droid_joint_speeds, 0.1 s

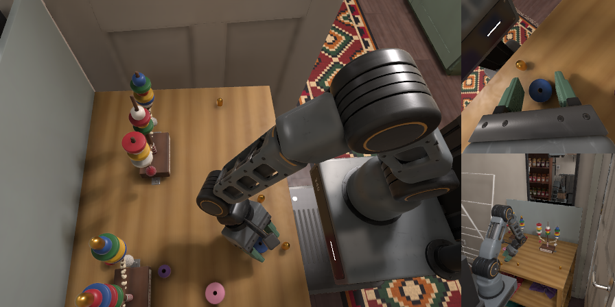R joints -1 35 118 30 68 20, 352 93 32, -54 45 -71, 65 76 -1, 56. Torso joints 429. Base. Camera 478 187 716, -9 -43 -90, -99 9 6

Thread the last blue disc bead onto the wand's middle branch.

[0.01, 0.08, -0.03, 0.00, -0.04, -0.03, 0.40, 0.000, 0.000, 0.000, 0.00]
